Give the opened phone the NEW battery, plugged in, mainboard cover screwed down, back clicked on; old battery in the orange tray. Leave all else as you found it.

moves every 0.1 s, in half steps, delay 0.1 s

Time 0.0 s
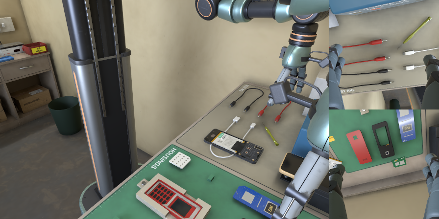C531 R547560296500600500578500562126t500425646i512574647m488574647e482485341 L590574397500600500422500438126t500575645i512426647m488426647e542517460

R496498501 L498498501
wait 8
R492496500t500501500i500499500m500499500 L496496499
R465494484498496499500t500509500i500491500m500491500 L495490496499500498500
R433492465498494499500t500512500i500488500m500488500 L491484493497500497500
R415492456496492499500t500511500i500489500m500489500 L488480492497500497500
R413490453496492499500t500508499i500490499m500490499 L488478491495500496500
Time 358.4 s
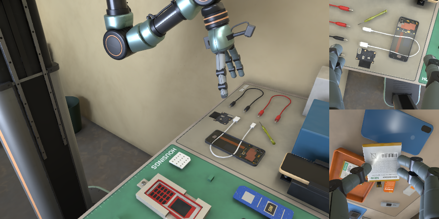C531 R465578251502600499600498493041t500471645i512529646m488529647e394531282 L546560387533593483453500412126t500575645i512426647m488426647e466545431

R410490504502518501500
R431490504500516500500
R453492504500510500500
R475494501
R491496502501502502500
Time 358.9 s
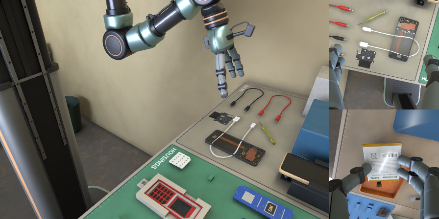C531 R446576252501600499598498480041t500471645i512529646m488529647e369505267 L546560387533593483453500412126t500575645i512426647m488426647e466545431

hold
R499498502500500500500
hold
hold
hold
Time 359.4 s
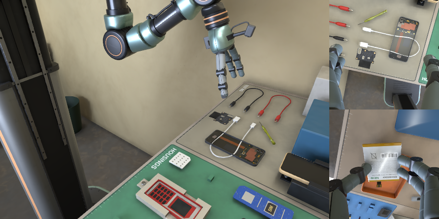C531 R446576252501600500598499479041t500471645i512529646m488529647e368503266 L546560387533593483453500412126t500575645i512426647m488426647e466545431

B500501503
B500502511
B499504521
B499506531
B498508539
B498510548
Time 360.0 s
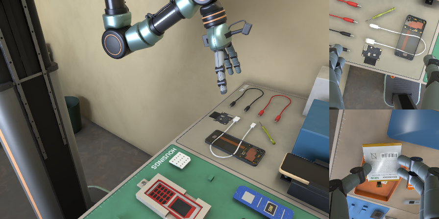C531 R453576255501600500599499484041t500471645i512529646m488529647e375503265 L546560395534593485458501409126t500575645i512426647m488426647e464545435

B498511556
B498513563
B497514570
B497515574
B497515580
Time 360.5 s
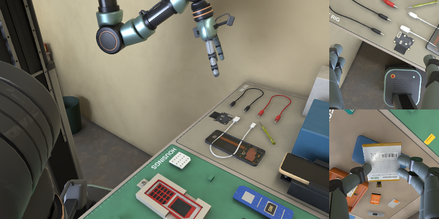C531 R481576270501600500600499505041t500471645i512529646m488529647e403503264 L543560427536593492477500403126t500575645i512426647m488426647e454545449

B496516583
B496516583
B496517585
B497517585
B496517586
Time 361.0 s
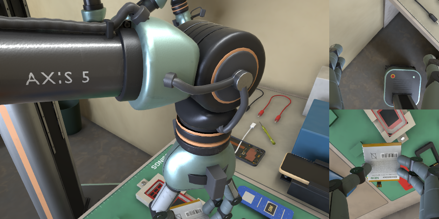C531 R514576302501600500594499534041t500471645i512529646m488529647e441503273 L527560469537593503507500400126t500575645i512426647m488426647e436545465

B496516581
B497516578
B497514572
B497513568
B497512560
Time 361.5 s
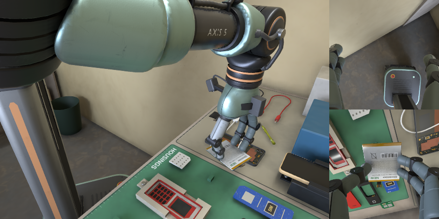C531 R536576341501600500580499560041t500471645i512529646m488529647e474503292 L500560505535593513535500406126t500575645i512426647m488426647e414545474

B498511554
B499509545
B499507538
B499505528
B499504519
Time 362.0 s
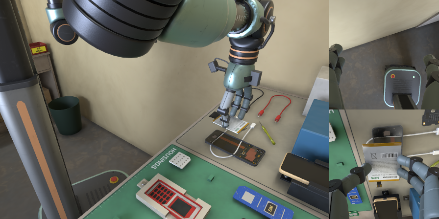C531 R544576368501600500568499574041t500471645i512529646m488529647e492503309 L478560523532593519552500415126t500575645i512426647m488426647e400545477

hold
hold
hold
hold
hold
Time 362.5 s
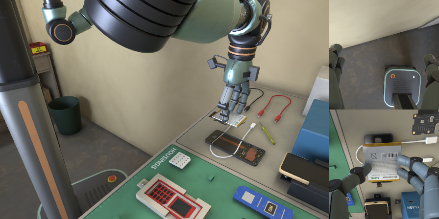C531 R544576373501600500565499576041t500471645i512529646m488529647e495503312 L474560526531593521555500416126t500575645i512426647m488426647e397545477

hold
R497506497
R497518495
R499536489
R502548486499500498500
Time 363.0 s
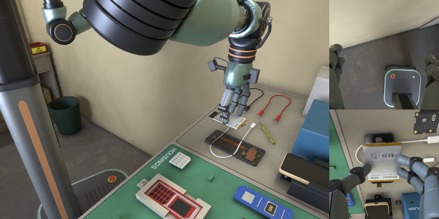C531 R544578373501600501565499576041t500471645i512529646m488529647e494504312 L474560526531593521555500416126t500575645i512426647m488426647e397545477

R502552486
R501548488
R501536490501500498500
R500522494
R497510495
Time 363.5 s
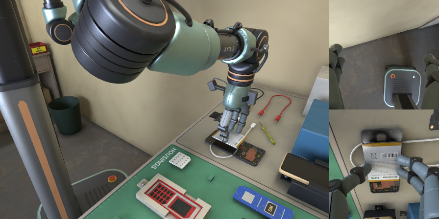C531 R545590369502600500565499576041t500471645i512529646m488529647e487514317 L474560526531593521555500416126t500575645i512426647m488426647e397545477

hold
hold
R498496501
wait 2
R498496501
R499496502
hold
R498496499
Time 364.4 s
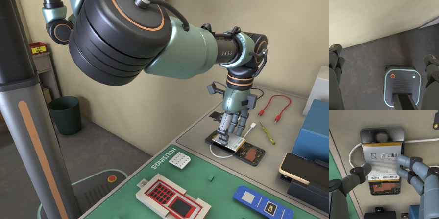C531 R545592369502600500565498576041t500471645i512529646m488529647e487515317 L474560526531593521555500416126t500575645i512426647m488426647e397545477

hold
hold
R498500501
R499502502498500499500
R499504502
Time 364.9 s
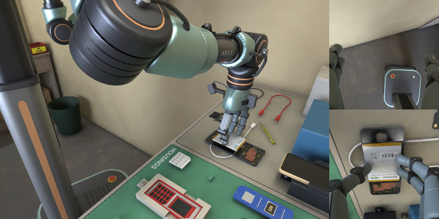C531 R545592369502600500565498576041t500471645i512529646m488529647e487515317 L474560526531593521555500416126t500575645i512426647m488426647e397545477

R499504502
hold
hold
hold
R496498499
hold
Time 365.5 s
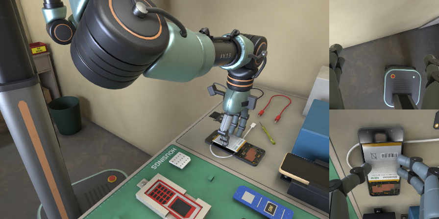C531 R546593369502600500565499576041t500471645i512529646m488529647e486517318 L474560526531593521555500416126t500575645i512426647m488426647e397545477

R498500499
R498500499
R498502499
R496502499
R498502499
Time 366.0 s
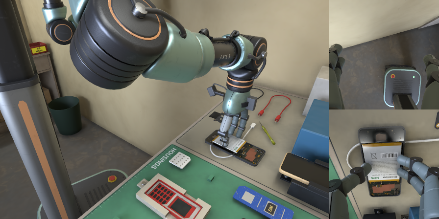C531 R546593369502600500565499576041t500471645i512529646m488529647e486517319 L474560526531593521555500416126t500575645i512426647m488426647e397545477

R498502499
R498502499
R498502499
R498502499
R498498499
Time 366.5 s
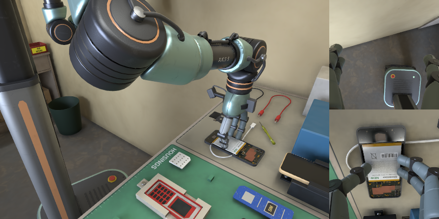C531 R546595369502600500565499576041t500471645i512529646m488529647e485518319 L474560526531593521555500416126t500575645i512426647m488426647e397545477

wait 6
R498498501t500506499i500495499m500495499
Rt500502500i500498500m500498500
Rt500498500i500501500m500501500
Rt500497500i500502500m500502500
Rm500503500
R498498499t500497500m500502500
hold
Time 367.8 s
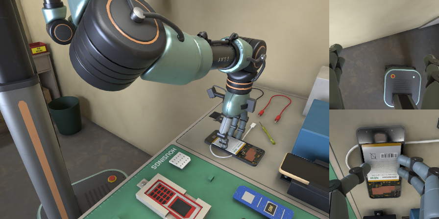C531 R546594369502600500565499576045t500469645i512531646m488531647e485518319 L474560526531593521555500416126t500575645i512426647m488426647e397545477

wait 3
Rt500499501
hold
R498500499
hold
hold
R498494499t500499500
R498490501501500498500t500500499
R504488507508500494500t500501500
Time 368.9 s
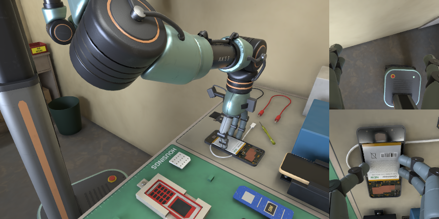C531 R546594369502600499565499576047t500467646i512531646m488531647e485518319 L474560526531593521555500416126t500575645i512426647m488426647e397545477

R511488513513500489500t500505500i500496500m500495500
R514492516518500488500i500495500
R512496518515500490500t500505500m500495500
R508498510510502494500t500505500i500495500m500495500
R503500505t500502500i500499500m500498500
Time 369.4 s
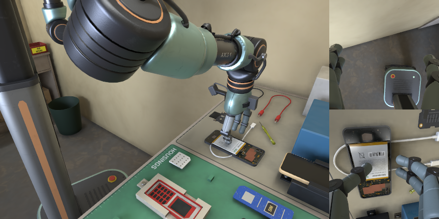C531 R549592372510599511565485575037t500472646i512527646m488526647e486513315 L474560526531593521555500416126t500575645i512426647m488426647e397545477

Rt500505499i500497500m500496499
R498500501t500502500i500499500m500499500
Rt500505499i500497500m500496499
Rt500501500i500499500m500499500
Rt500499500
R498500499m500501500
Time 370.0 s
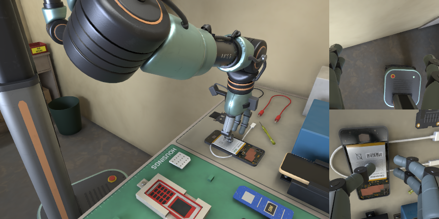C531 R549593373510599511565485574028t500478645i512523646m488522646e486513315 L474560526531593521555500416126t500575645i512426647m488426647e397545477

R498504501
R498504501
R498506499
R498508499
R498510499501500498500t500499501
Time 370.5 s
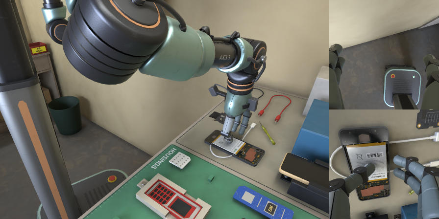C531 R549593373510599511565485574029t500477644i512523646m488523646e486514316 L474560526531593521555500416126t500575645i512426647m488426647e397545477

R498514499
R500500500500500500500t500498502
Rt500497502
Rt500497502
Rt500498501
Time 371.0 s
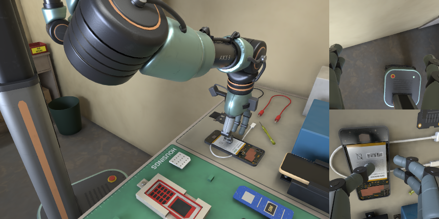C531 R549593373510599510565486575030t500476645i512523646m488523646e486514316 L474560526531593521555500416126t500575645i512426647m488426647e397545477

hold
hold
R498494499502500499500
R501488496
R511486482
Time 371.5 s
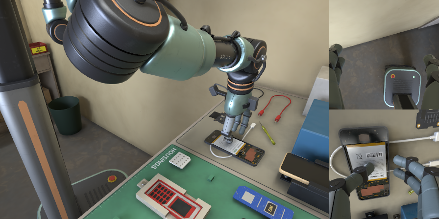C531 R549593373510599511565485574031t500475646i512523646m488523646e486514316 L474560526531593521555500416126t500575645i512426647m488426647e397545477

R521488470t500501499
R527494462502500499500
R527498462
R518504472
R508506486
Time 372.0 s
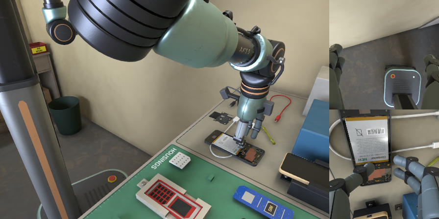C531 R555592365511599513565483574030t500476645i512523646m488523646e491505311 L474560526531593521555500416126t500575645i512426647m488426647e397545477

R501504496
hold
hold
hold
R498498499
R500500500
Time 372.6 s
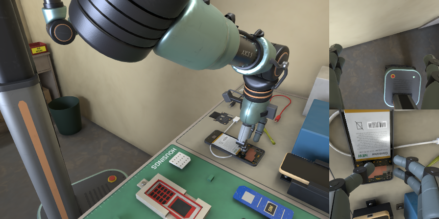C531 R556593364511599513565483574030t500476645i512523646m488523646e491505312 L474560526531593521555500416126t500575645i512426647m488426647e397545477

R498504499
R498506501
R498504501
R498504501
R498506499
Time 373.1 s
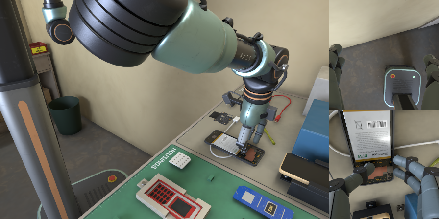C531 R556594364511599513565483574030t500476645i512523646m488523646e490507312 L474560526531593521555500416126t500575645i512426647m488426647e397545477

R498510499
R498512501t500499501
R500498500500500500500
Rt500498502
hold
